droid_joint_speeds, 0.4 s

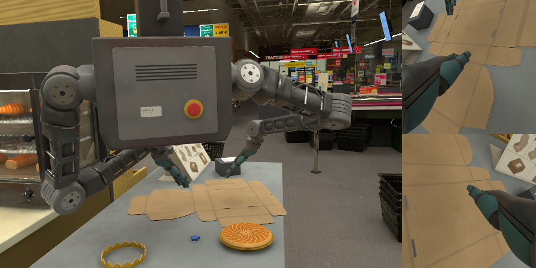R joints -21 71 -3 116 66 -56 -9, 380 -391 909, -23 -14 -96, 80 53 -27, 28, tips 56 104 74, 27 141 100, 5 153 102, -17 145 98. L joints 13 13 -57 119 14 -94 12, 301 -45 920, -16 22 -96, -61 74 27, 30, tips 55 -104 75, 27 -143 97, 5 -154 102, -17 -145 97. Torso joints 454. Base. Camera -894 128 1344, 95 -24 -17, -25 -97 -4

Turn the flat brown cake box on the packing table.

[0.19, -0.19, -0.28, -0.21, -0.14, 0.06, -0.13, 0.71, 0.000, 0.000, 0.000, 0.000, 0.000, 0.000, 0.000, 0.000, 0.000, 0.000, 0.000, 0.000, -0.09, 0.03, -0.10, -0.26, -0.07, 0.34, -0.06, 0.69, 0.000, 0.000, 0.000, 0.000, 0.000, 0.000, 0.000, 0.000, 0.000, 0.000, 0.000, 0.000, 0.001, 0.000, 0.000, 0.000]
